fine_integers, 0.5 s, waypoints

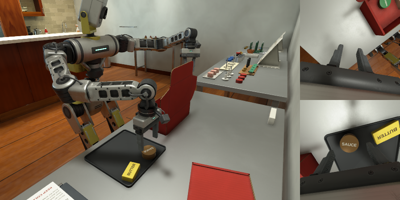R 574 -213 877, 0 0 -100, -1 -100 0, 82. L 478 351 1011, 13 -23 -97, -77 -63 5, 35. Base. Camera 904 -662 1301, -53 74 -42, 82 57 -1
57367,-21289,87656,-31376,137,40,8153,47830,35066,101146,26905,-12625,3247,3501,0,0,0

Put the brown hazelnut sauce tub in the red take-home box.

57407,-21188,82853,-31387,150,18,7596,47833,35034,101156,26902,-12625,3246,3501,3,-1,-2
